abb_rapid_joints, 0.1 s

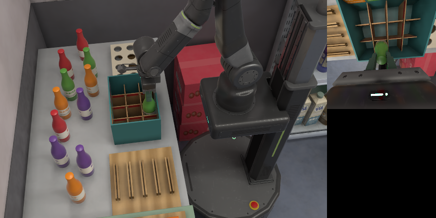R joints -9 25 116 0 40 9, 393 -14 164, 0 0 -100, 0 -100 0, 27. Torso joints 473. Base. Camera 453 873 1238, -8 -60 -79, -99 14 0
MoveAbsJ [-8.9,24.6,115.6,-0.1,39.6,8.8], vmax, fine, tool0;
g_MoveTo 27.3;
Set_torso [472.7];
Set_base [0.0,0.0,0.0];

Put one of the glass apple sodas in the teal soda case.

MoveAbsJ [-8.9,26.8,116.3,-0.1,36.7,8.9], vmax, fine, tool0;
g_MoveTo 46.3;
Set_base [-0.2,-0.1,0.0];
